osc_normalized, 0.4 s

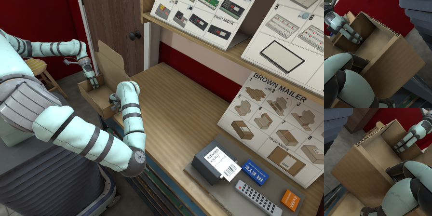R 344 -105 881, 0 1 -100, 1 100 1, 36, tips 13 15 104, 18 64 105, 4 64 105. L 348 128 879, 0 -3 -100, 1 100 -3, 36, tips 13 -15 105, 18 -64 105, 3 -63 105. Base. Camera 46 -661 1536, 52 45 -72, 71 -70 7

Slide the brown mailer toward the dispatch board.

[0.000, 0.000, 0.000, 0.000, 0.000, 0.000, 0.30, 0.001, 0.023, 0.000, 0.000, -0.024, 0.000, 0.000, -0.025, 0.000, 0.002, -0.002, 0.005, 0.007, 0.002, -0.012, 0.39, -0.001, -0.039, 0.000, 0.000, 0.034, -0.001, 0.000, 0.033, 0.000, 0.000, 0.000, 0.000]
